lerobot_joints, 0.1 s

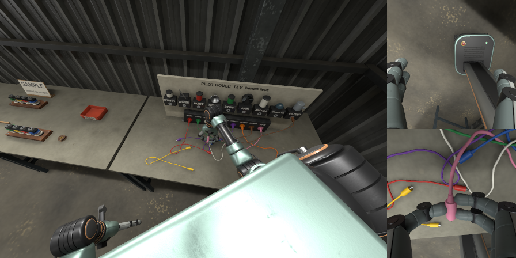R joints 11 13 94 17 -108 132, 455 -296 109, -7 6 -100, -64 -77 0, 7, tips 0 -13 127, 12 12 130, -12 11 129. L joints -33 7 139 7 -105 91, 232 247 131, 0 -1 -100, -9 -100 1, 126, tips 0 75 145, 12 -74 147, -12 -74 147. Torso joints 906. Base. Head -26 53. Camera 118 -32 799, 54 -26 -80, -44 -90 0
{"right_j1.pos": 10.6, "right_j2.pos": 12.6, "right_j3.pos": 93.7, "right_j4.pos": 16.5, "right_j5.pos": -108.1, "right_j6.pos": 131.6, "right_grip.pos": 6, "right_thumb_x.pos": 0.0, "right_thumb_y.pos": -13.1, "right_thumb_z.pos": 127.5, "right_index_x.pos": 11.5, "right_index_y.pos": 11.6, "right_index_z.pos": 130.0, "right_middle_x.pos": -11.5, "right_middle_y.pos": 11.2, "right_middle_z.pos": 129.5, "left_j1.pos": -33.3, "left_j2.pos": 7.2, "left_j3.pos": 138.6, "left_j4.pos": 7.1, "left_j5.pos": -105.1, "left_j6.pos": 90.8, "left_grip.pos": 100, "left_thumb_x.pos": 0.0, "left_thumb_y.pos": 75.1, "left_thumb_z.pos": 145.4, "left_index_x.pos": 11.5, "left_index_y.pos": -74.1, "left_index_z.pos": 146.5, "left_middle_x.pos": -11.5, "left_middle_y.pos": -74.1, "left_middle_z.pos": 146.5, "t1.pos": 905.6, "forward.pos": 0.0, "left.pos": 0.0, "turn_left.pos": 0.0, "pan.pos": -25.8, "tilt.pos": 53.4}

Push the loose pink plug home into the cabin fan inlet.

{"right_j1.pos": 12.3, "right_j2.pos": 17.4, "right_j3.pos": 93.2, "right_j4.pos": 19.8, "right_j5.pos": -110.8, "right_j6.pos": 109.8, "right_grip.pos": 0, "right_thumb_x.pos": 0.0, "right_thumb_y.pos": 8.9, "right_thumb_z.pos": 111.6, "right_index_x.pos": 11.5, "right_index_y.pos": -8.8, "right_index_z.pos": 116.7, "right_middle_x.pos": -11.5, "right_middle_y.pos": -8.0, "right_middle_z.pos": 117.2, "left_j1.pos": -33.3, "left_j2.pos": 7.4, "left_j3.pos": 138.6, "left_j4.pos": 7.2, "left_j5.pos": -105.1, "left_j6.pos": 91.0, "left_grip.pos": 100, "left_thumb_x.pos": 0.0, "left_thumb_y.pos": 75.2, "left_thumb_z.pos": 145.4, "left_index_x.pos": 11.5, "left_index_y.pos": -74.1, "left_index_z.pos": 146.5, "left_middle_x.pos": -11.5, "left_middle_y.pos": -74.1, "left_middle_z.pos": 146.5, "t1.pos": 905.7, "forward.pos": -0.2, "left.pos": 0.1, "turn_left.pos": 0.0, "pan.pos": -25.8, "tilt.pos": 53.3}
